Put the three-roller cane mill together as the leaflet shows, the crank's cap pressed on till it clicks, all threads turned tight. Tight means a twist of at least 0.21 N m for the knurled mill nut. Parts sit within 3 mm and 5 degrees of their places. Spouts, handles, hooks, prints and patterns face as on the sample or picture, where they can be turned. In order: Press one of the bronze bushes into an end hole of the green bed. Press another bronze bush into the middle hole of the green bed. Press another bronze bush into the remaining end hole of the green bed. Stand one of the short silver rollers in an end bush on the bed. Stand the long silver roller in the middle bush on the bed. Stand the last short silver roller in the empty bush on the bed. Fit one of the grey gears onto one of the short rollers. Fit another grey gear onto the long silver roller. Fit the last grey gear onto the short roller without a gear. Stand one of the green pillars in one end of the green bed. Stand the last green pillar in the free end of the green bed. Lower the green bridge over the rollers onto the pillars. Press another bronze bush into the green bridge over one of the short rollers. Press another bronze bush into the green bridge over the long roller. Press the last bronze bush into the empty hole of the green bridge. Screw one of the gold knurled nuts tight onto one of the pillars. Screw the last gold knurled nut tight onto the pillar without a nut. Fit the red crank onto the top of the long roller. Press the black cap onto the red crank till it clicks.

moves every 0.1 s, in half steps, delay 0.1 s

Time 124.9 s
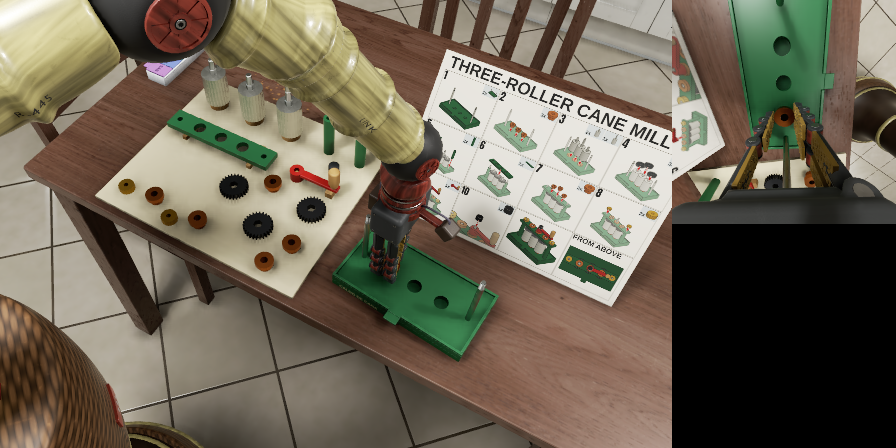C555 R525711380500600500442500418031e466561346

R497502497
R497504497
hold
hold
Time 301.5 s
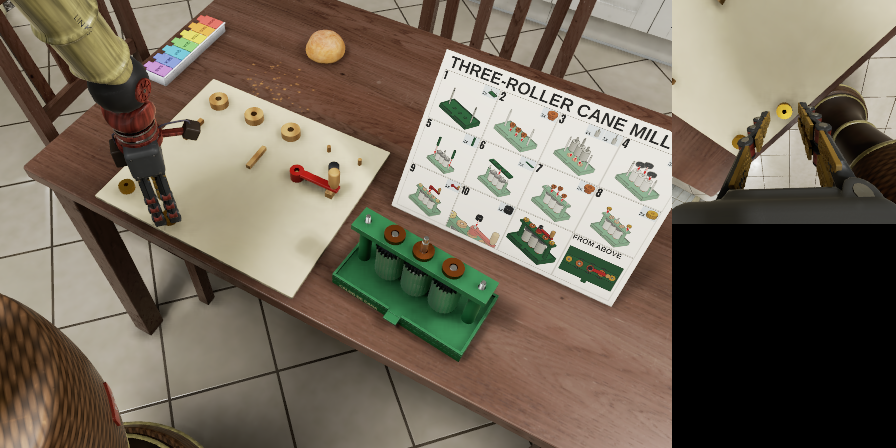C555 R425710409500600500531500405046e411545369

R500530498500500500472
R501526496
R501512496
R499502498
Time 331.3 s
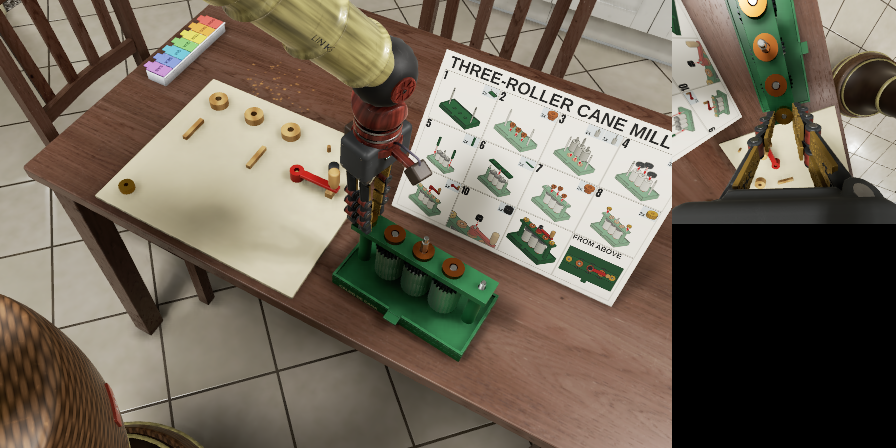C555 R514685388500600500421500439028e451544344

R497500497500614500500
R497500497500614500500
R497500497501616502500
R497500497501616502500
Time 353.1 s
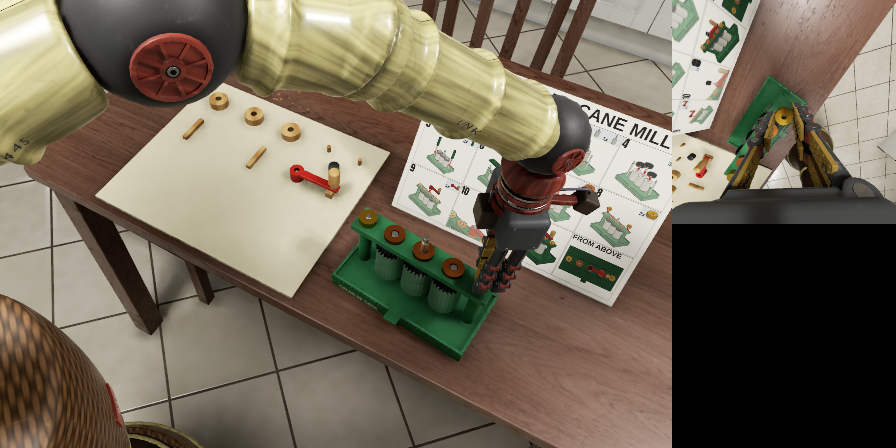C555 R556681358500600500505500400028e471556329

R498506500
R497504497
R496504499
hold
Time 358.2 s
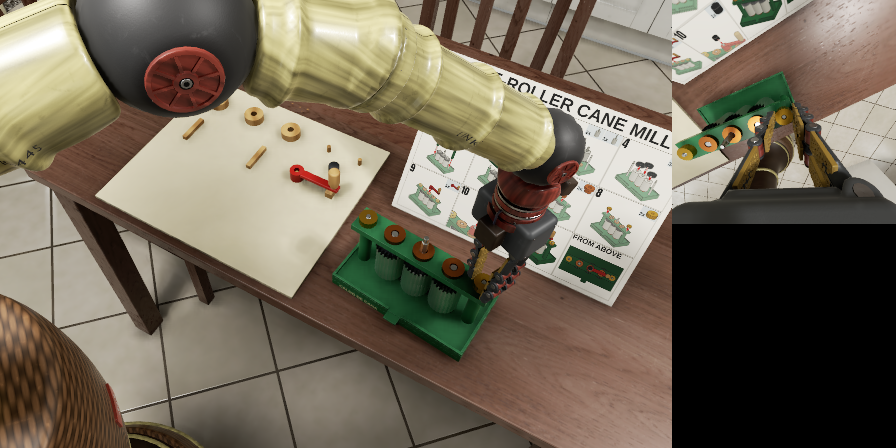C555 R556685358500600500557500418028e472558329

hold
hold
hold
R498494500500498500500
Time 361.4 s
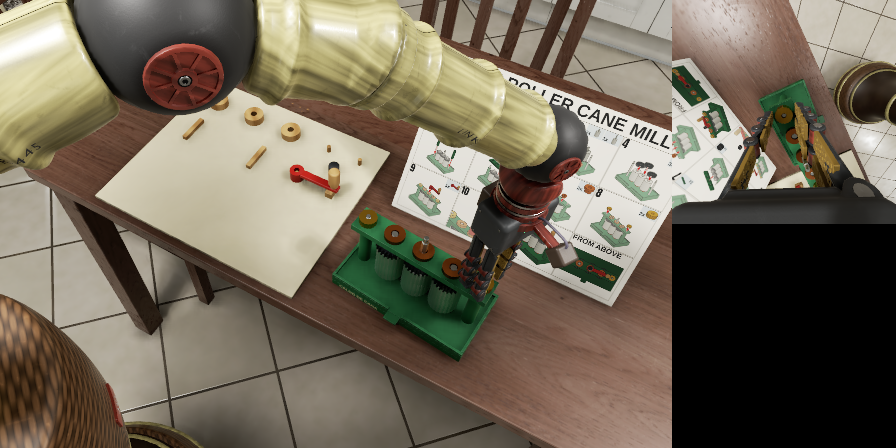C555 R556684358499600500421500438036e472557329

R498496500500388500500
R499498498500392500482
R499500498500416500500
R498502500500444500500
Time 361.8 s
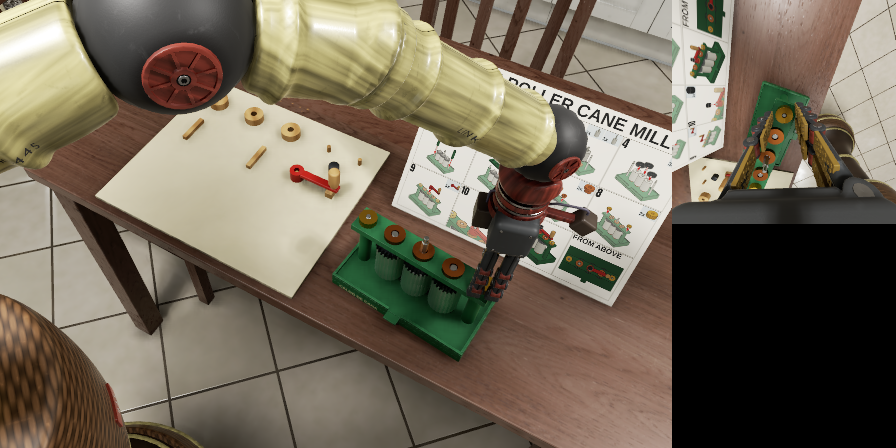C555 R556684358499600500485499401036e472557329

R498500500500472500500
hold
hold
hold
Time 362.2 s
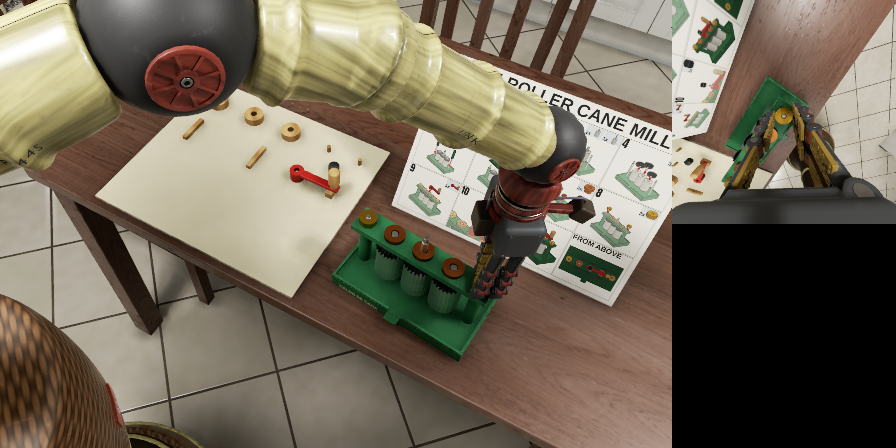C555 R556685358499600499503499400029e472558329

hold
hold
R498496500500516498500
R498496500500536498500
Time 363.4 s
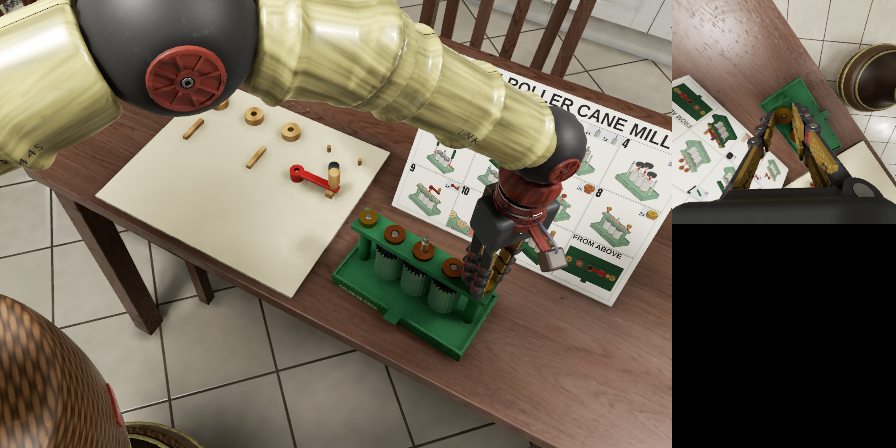C555 R556685358499600499408499460028e472558329

R497496497500612500500
R496496499500612500500
R496496499500612500500
R496496499500612500500
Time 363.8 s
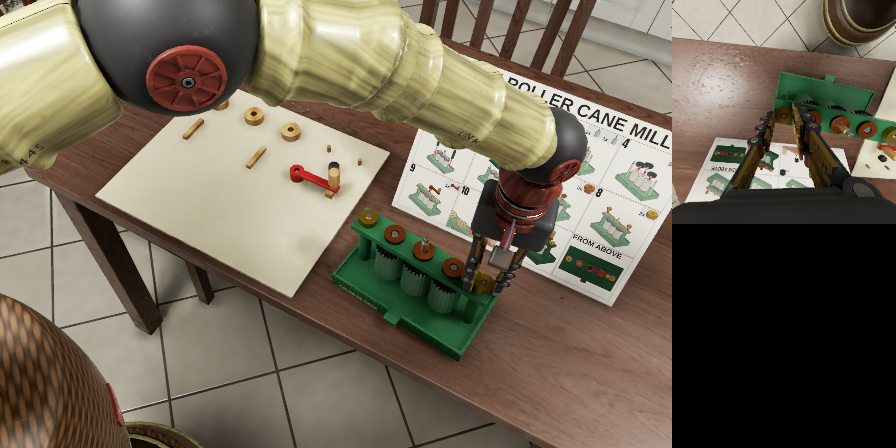C555 R556685358499600500411499545028e472558329

R496496499500610500500
R494496499500610500500
R494496499500612500500
R494496499500612500500
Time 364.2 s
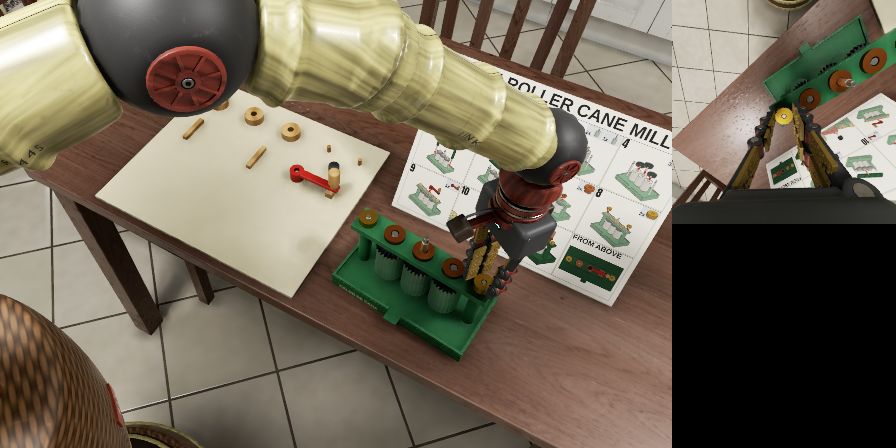C555 R556685358500600500467500594028e472558329

R494496499500612500500
R494496499500612500500
R494494501500612500500
R496494501500612500500
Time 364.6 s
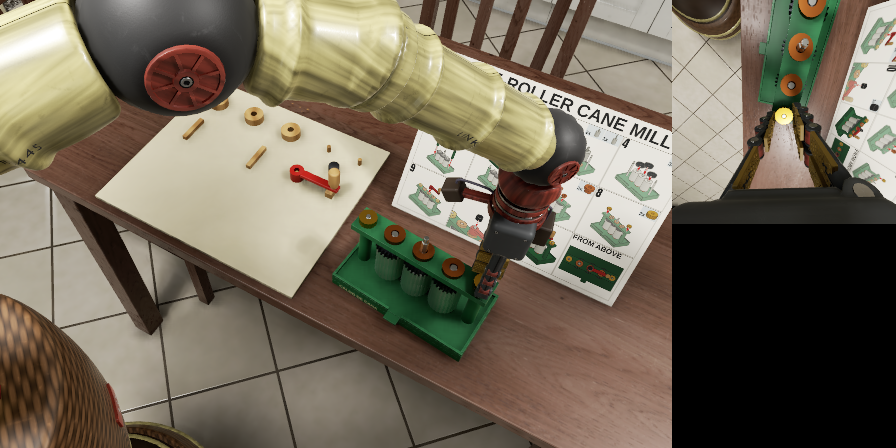C555 R556685358500600500543500590028e472557329

R496494501500612500500
R496494501500612500500
R496494501500610500500
R496494501502610500500
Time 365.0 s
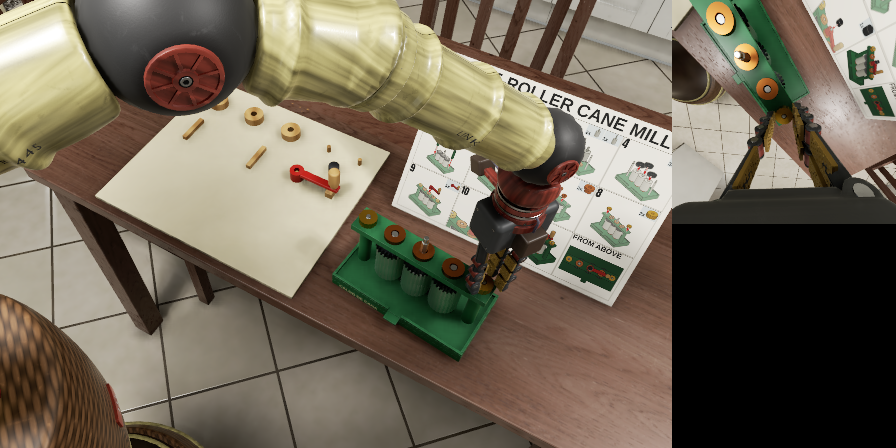C555 R556685358500600499594500534028e472557329

R496494501502612500500
R496494501500612500500
R498494501500612500500
R498494501500608500510
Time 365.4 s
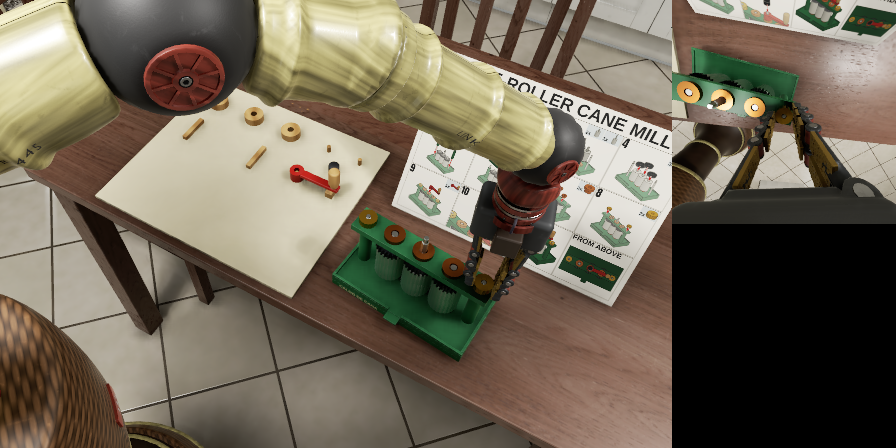C555 R556685358500600499591500459028e472557329

R498494501500584500508
R498496501500556500500
R498496501502528500500
hold
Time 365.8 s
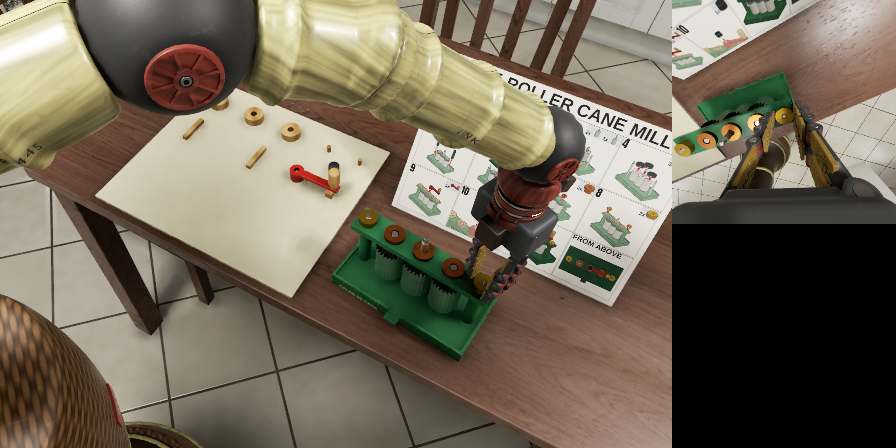C555 R556685358500600499558500418034e472558329

R499498498500502500500
hold
hold
hold
R498492500500484500500
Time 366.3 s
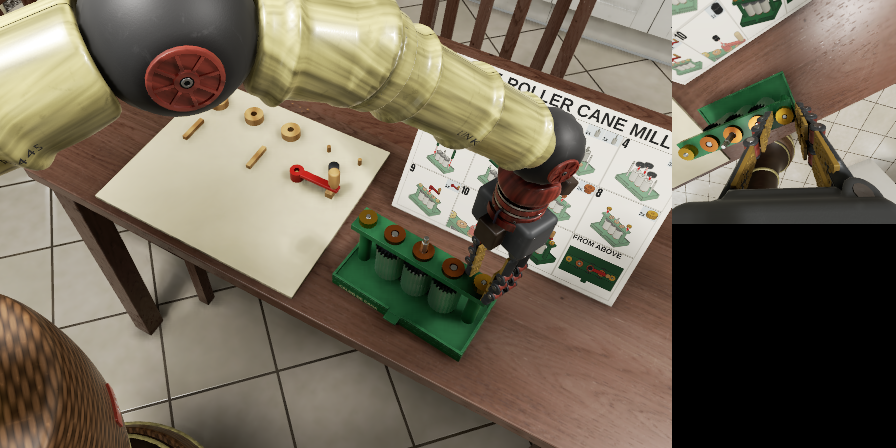C555 R556685358499600500556500417036e472558329

R499488498500462500500
R499490498500432500500
R497494497500406500500
R496498499500392500500
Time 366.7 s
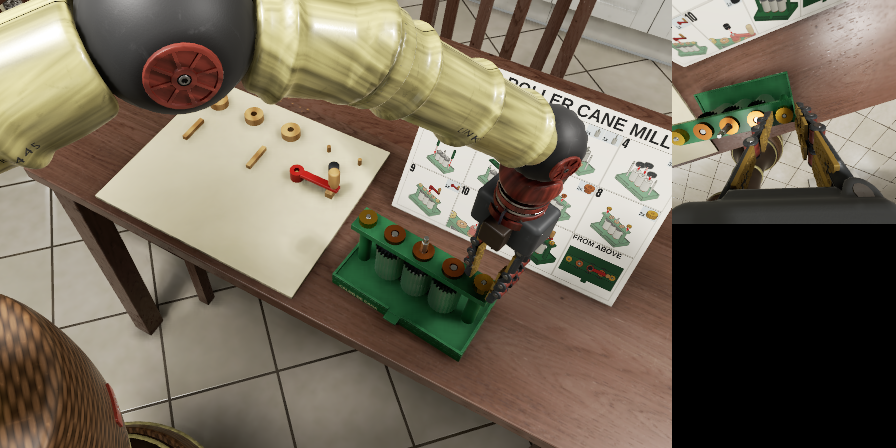C555 R556684358499600499575500433036e472557329

R498496500500388500500
R498496500500388500500
R498496500500388500500
R499498498500390500500
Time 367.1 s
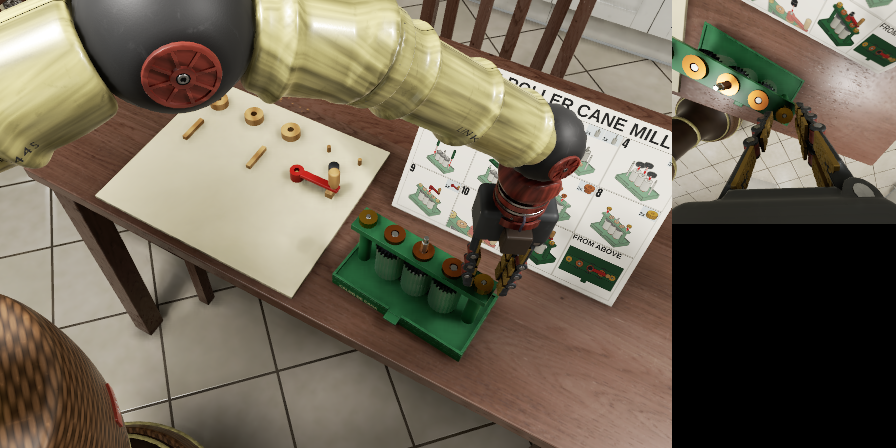C555 R556684358500600499600500503036e472557329

R499498498500390500500
R499496498500388500500
R496496499500388500500
R496496499500388500500
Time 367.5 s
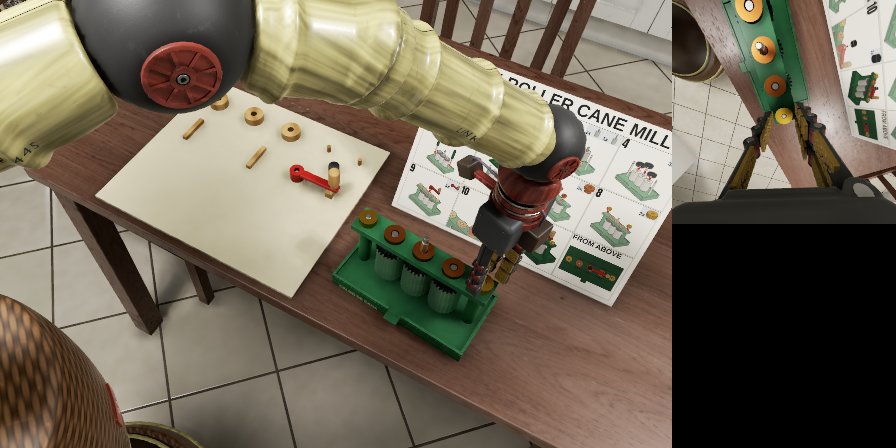C555 R556684358500600499569500572036e472557329

R498498500500388500500
R500496498500388500500
R499496498500390500500
R499496498500390500500
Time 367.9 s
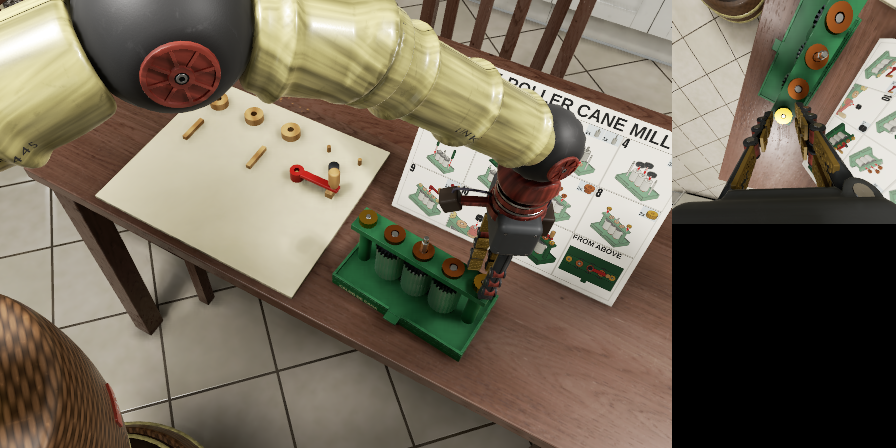C555 R556684358500600500498500600036e472557329

R498496500500388500500
R498496500500388500500
R498496500500388500500
R496498499500388500500
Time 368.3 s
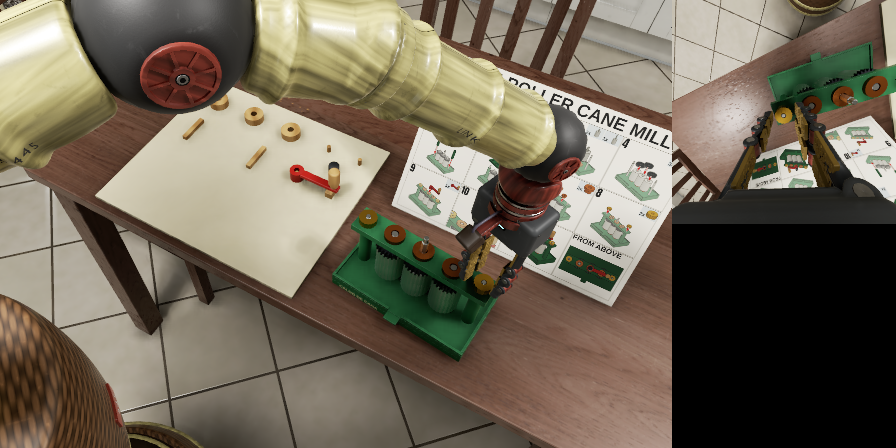C555 R556684358500600500429500571036e472557329

R499498498500388500500
R499498498500390500500
R499496498500390500500
R496496499500388500500
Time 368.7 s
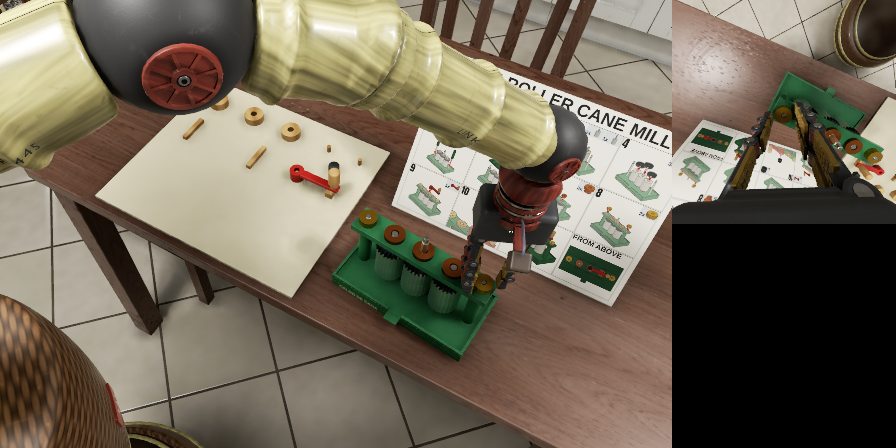C555 R556684358499600500400499501036e472557329

R498496500500388500500
R498496500500388498500
R498496500500388498500
R496496499500388500500
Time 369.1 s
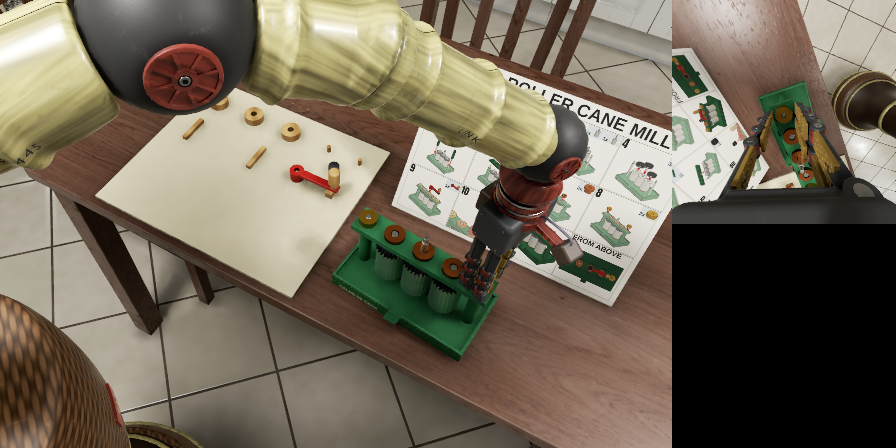C555 R556684358499600500428499431036e472557329

R498496500500394500482
R499500498500416500500
R499504498500444500500
R499504498500472500500
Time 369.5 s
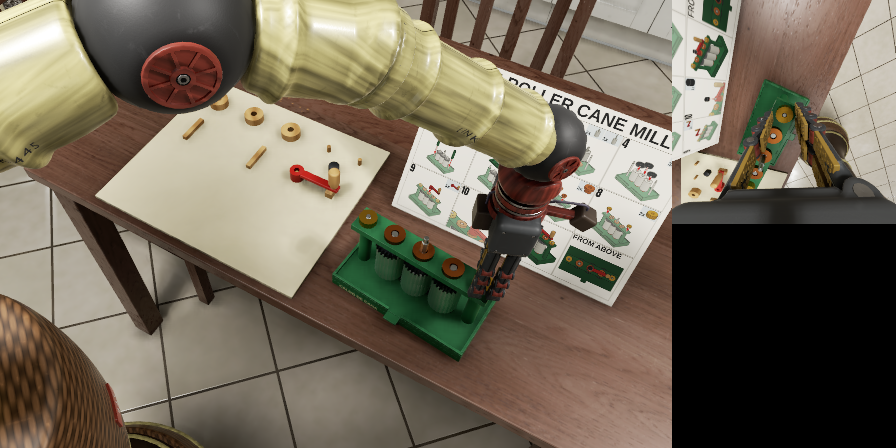C555 R556684358500600500491500400036e472557329

hold
hold
R498498500500500500500
hold
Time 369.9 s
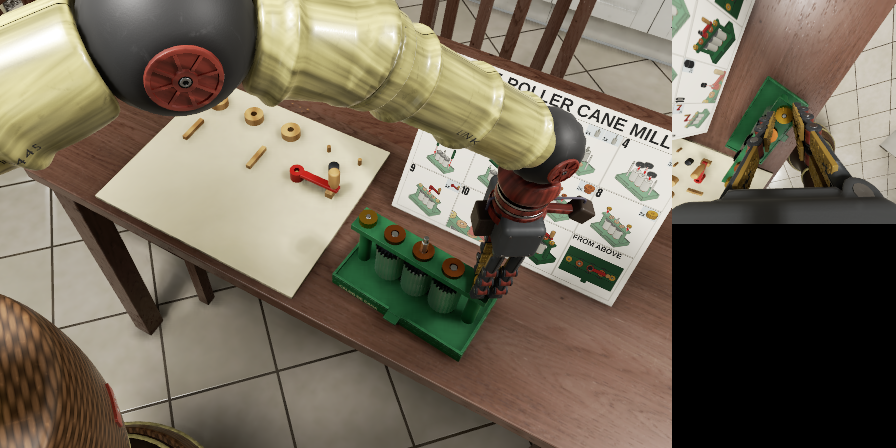C555 R556685358499600500503500400028e472558329

hold
R498498500500516500500
R498498500500536500500
R498498500500568500500
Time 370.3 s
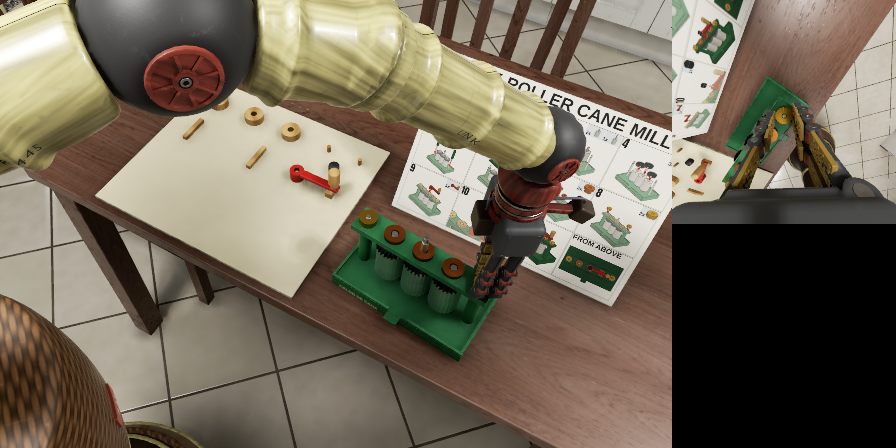C555 R556685358499600499500499400028e472558329

R498498500500594500500
R499498498500608500500
R499498498500612500500
R499498498500612500500
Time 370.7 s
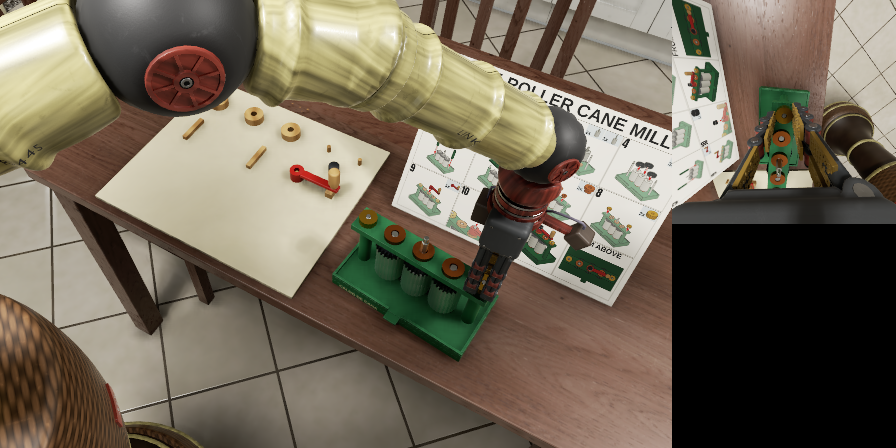C555 R556685358499600500445499416028e472558329

R497498497500612500500
R497498497500612500500
R497498497500612500500
R497498497500612500500
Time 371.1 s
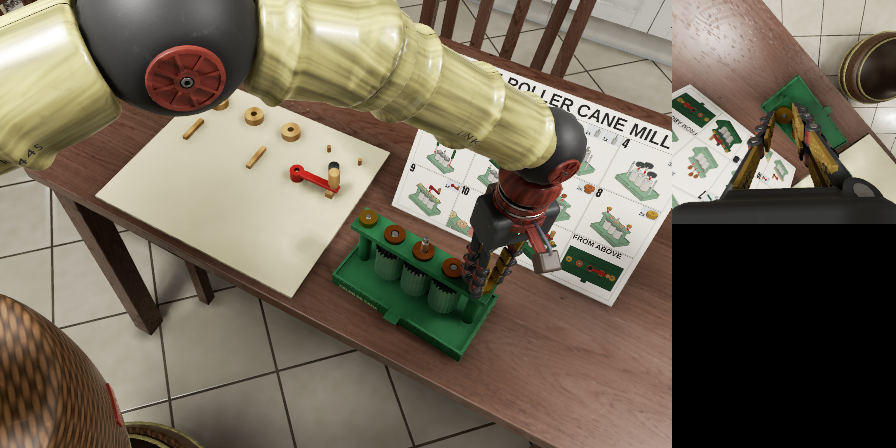C555 R556685358499600500402499479028e472558329

R496498499500612500500
R494498499500612500500
R494498499500610500500
R494498499500610500500
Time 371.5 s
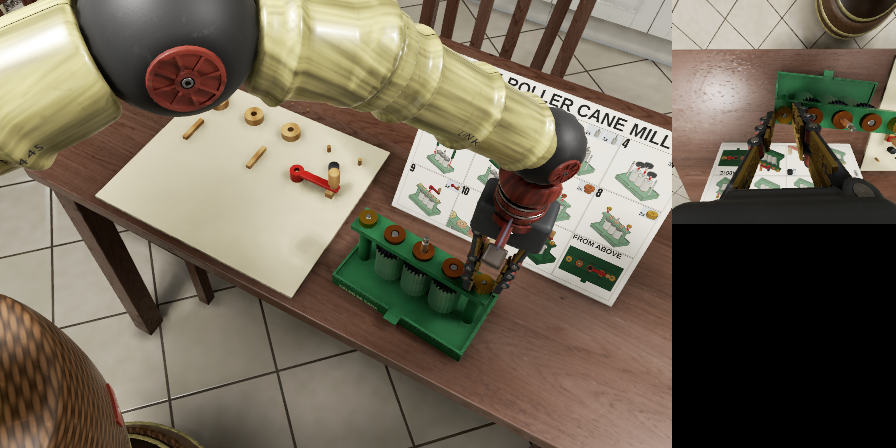C555 R556685358500600500415500553028e472558329

R494498499500612500500
R494498499500612500500
R494498499500612500500
R494498501500612502500
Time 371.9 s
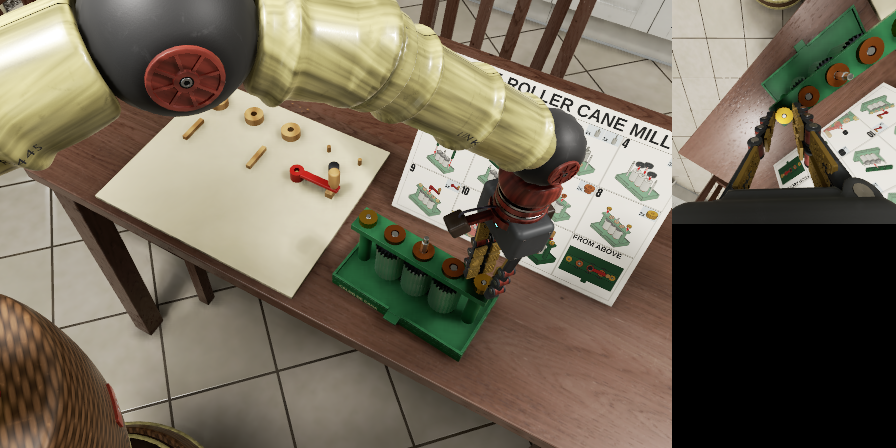C555 R556685358500600500477500597028e472557329

R494498501500612502500
R494498501500612500500
R496498501500612500500
R496498501500610500500
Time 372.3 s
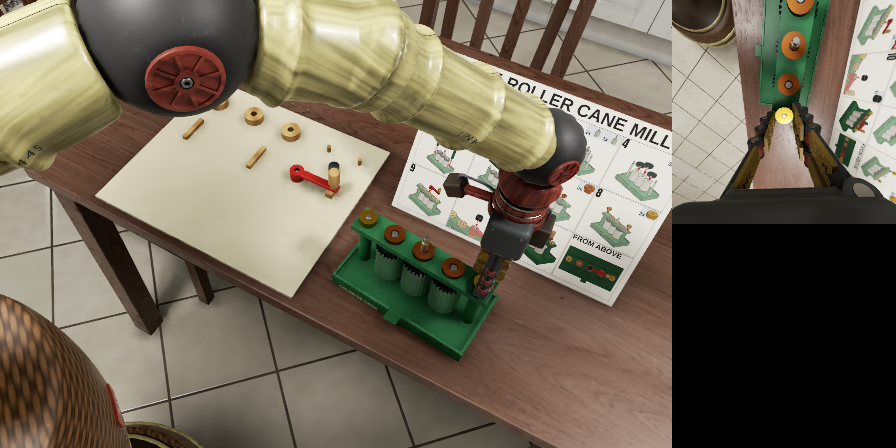C555 R556685358500600500552500586028e472558329

R496498501502610500500
R496496501502612500500
R496496501502612500500
R498496501500612500500
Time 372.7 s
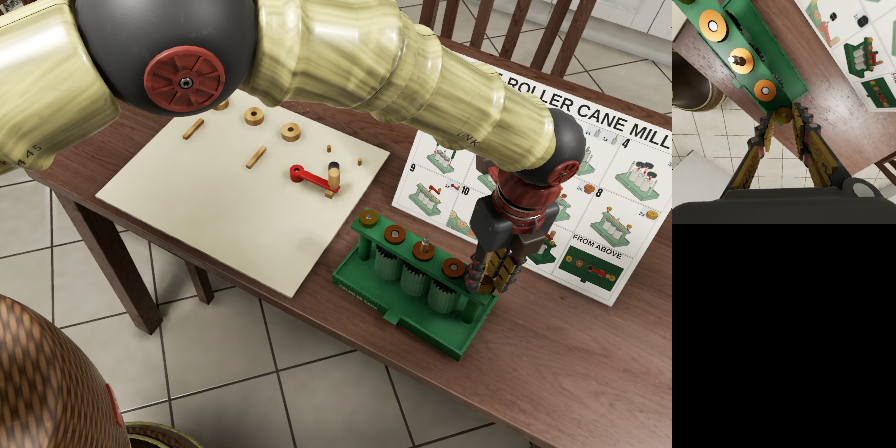C555 R556685358500600500597500525028e472558329

R498496501500612500500
R498496501500612500500
R498496501500606500510
R498498501500584500508
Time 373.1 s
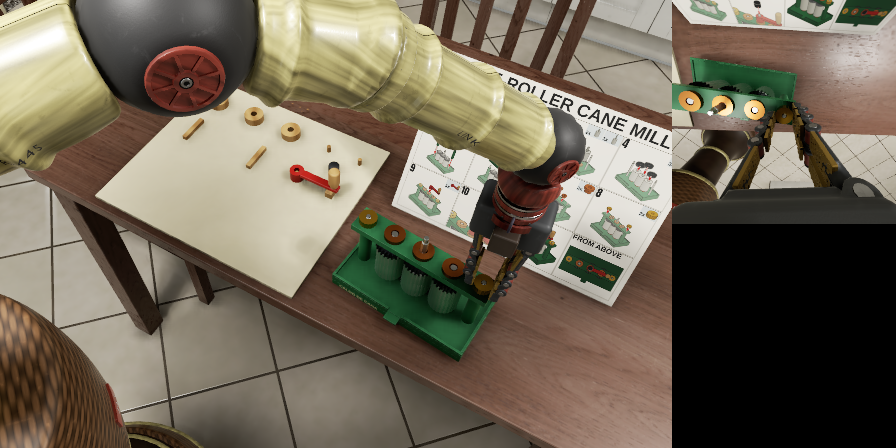C555 R556685358499600499587500450028e472558329

R498498501500558500500
R498498500500530500500
hold
hold
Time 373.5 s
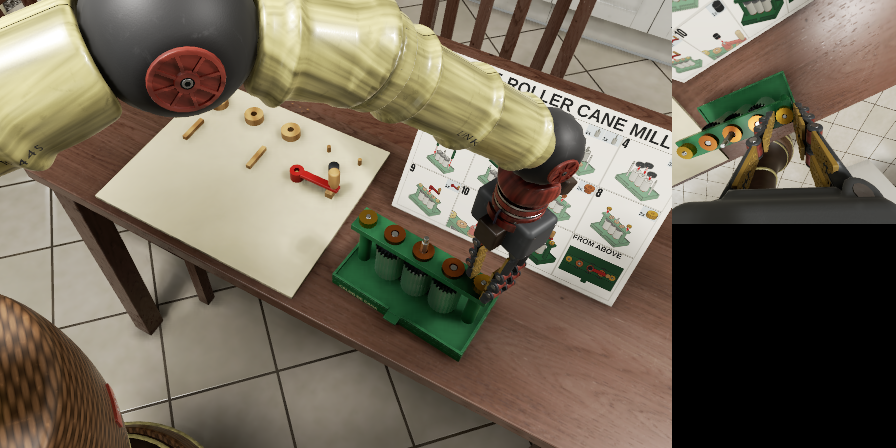C555 R556685358499600499557500418034e472558329

hold
hold
R498492500500484498500
R498488500500464498500
R498488500500432500500
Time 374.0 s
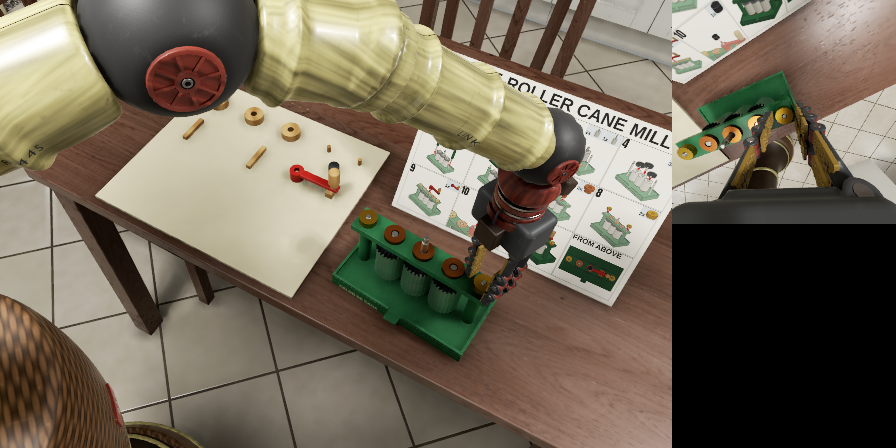C555 R556685358499600499559500419036e472558329

R498494500500406500500
R498498500500392500500
R499498498500388500500
R499496498500388500500
